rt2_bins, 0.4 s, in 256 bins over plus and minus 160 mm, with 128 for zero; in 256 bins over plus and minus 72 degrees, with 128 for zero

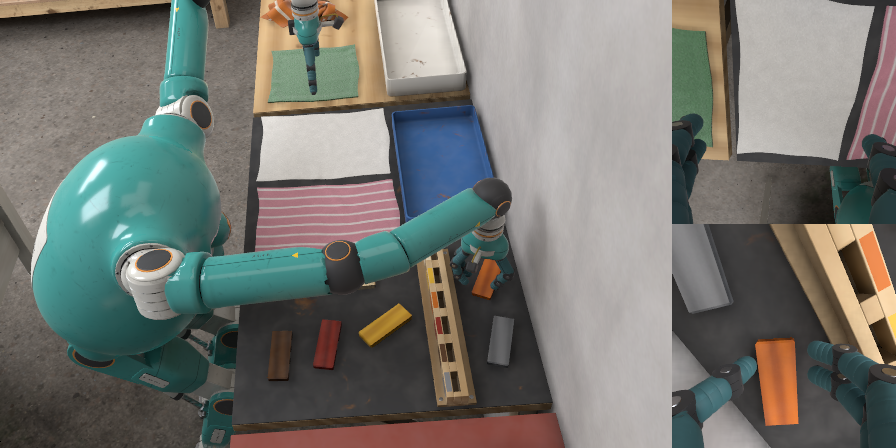R 692 -145 49, -2 -1 -100, -88 47 1, 42, tips 0 -32 145, 12 27 146, -12 27 146. L 381 393 217, 0 0 -100, 0 -100 0, 126, tips 0 75 145, 12 -74 147, -12 -74 147. Base. Camera 447 -1011 1201, -3 67 -74, 100 -5 -8

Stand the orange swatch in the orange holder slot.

0 131 127 124 128 128 128 159 128 128 128 128 129 128 128 129 128 128 128 128 128 128 128 0 128 128 128 128 128 128 128 128 128 128 128 128
